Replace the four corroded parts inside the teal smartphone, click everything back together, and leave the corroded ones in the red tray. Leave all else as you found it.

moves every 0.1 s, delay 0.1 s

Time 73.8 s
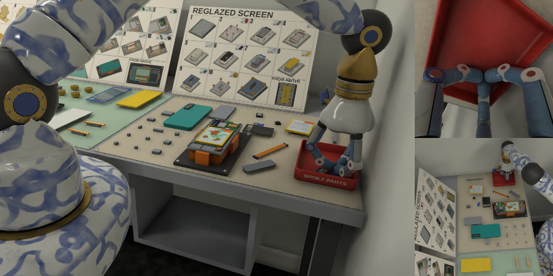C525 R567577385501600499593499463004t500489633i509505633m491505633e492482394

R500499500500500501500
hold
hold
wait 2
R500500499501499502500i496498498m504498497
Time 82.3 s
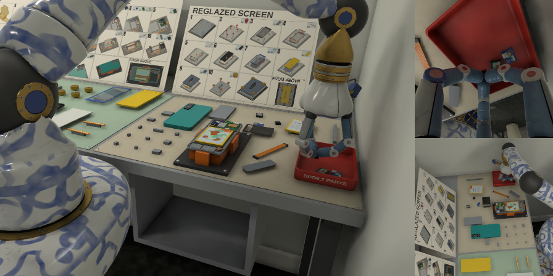C525 R557571389500600500514500401004t500490632i509505633m492505633e482480402

R499503500
R499505500500499500500
R499505500
R500505500500499500500m504497496
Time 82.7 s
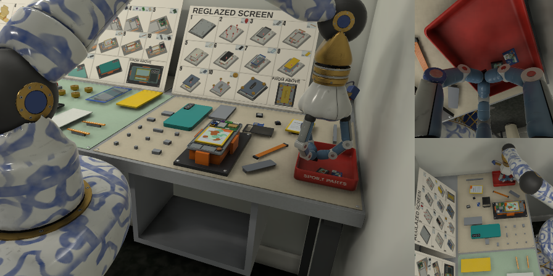C525 R557572389500600500515500401004t500490632i509505633m492505633e482481402

R500505500
R500505500
R500506500
R500505500
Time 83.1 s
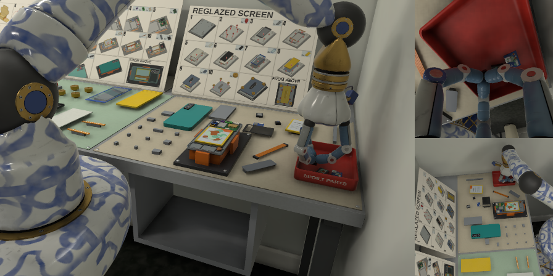C525 R557575389500600500516500401004t500490632i509505633m491504632e483481403

R500504500
R500504500
R500503500e500504503
R500502500
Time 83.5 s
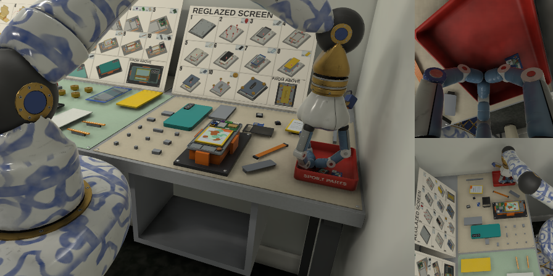C525 R557577389500600500516500401004t500490632i509505633m491504632e484482403

Rt500502499i498498498m502499498
Rt500500499i499500500m501500500
Rt500499500i501501500m499501500
Rt500498500i502501500m498501500
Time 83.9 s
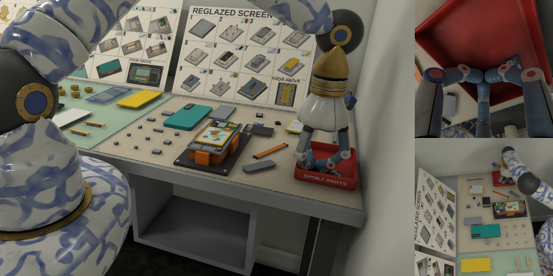C525 R557577389500600500516500401004t500490632i509505633m491505632e484483404

Rt500497500
Rt500498500i502501500m498501500
R500499500
R500497500
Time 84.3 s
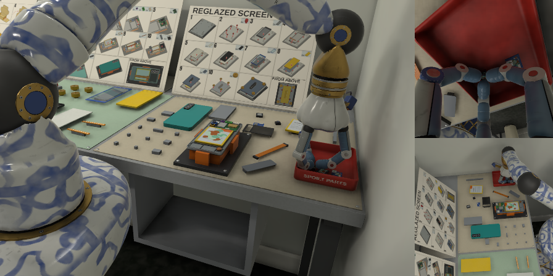C525 R557577389500600500516500401009t500487632i511506633m490506632e484483404

R500495500
R500495500
R500495500
R500495500
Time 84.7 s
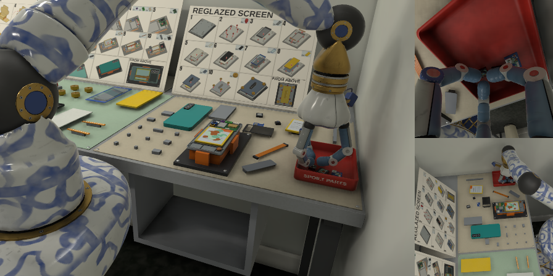C525 R557575389500600500516500401009t500487632i511507633m489506632e483482403

hold
hold
hold
R499498500
R499496502500498500500
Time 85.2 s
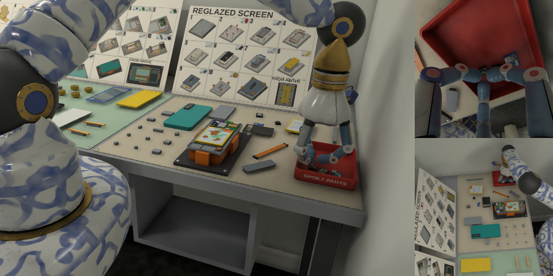C525 R557574389500600500516500401009t500487632i511507633m489506632e483482403

R499494506500492500500
R499493510500486500500
R499493514500480500500
R499494519500474500500
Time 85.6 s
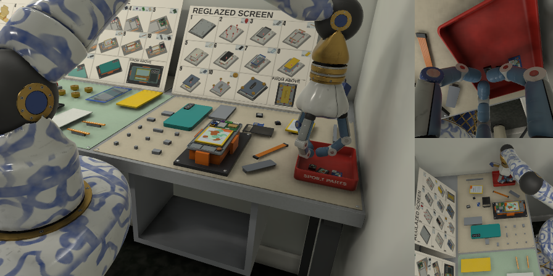C525 R556571392500600500531500405009t500487632i511507633m489506632e482480403

R498495522501468500500
R497496524501463500500
R497497526500460500500e497498500
R497497529500457500500e498499501
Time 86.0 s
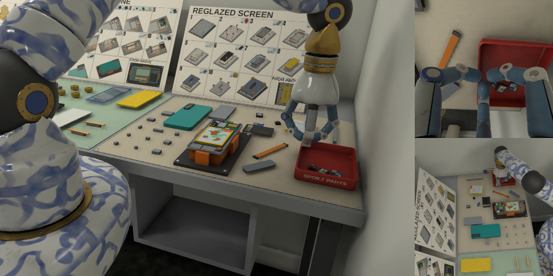C525 R555569403500600500574500433009t500487632i511507633m489506632e480478401

R497498530500455500500e500498499
R498498530501453500500e502499498
R497499532501451501500e503501499
R497500532500451500500e504502500
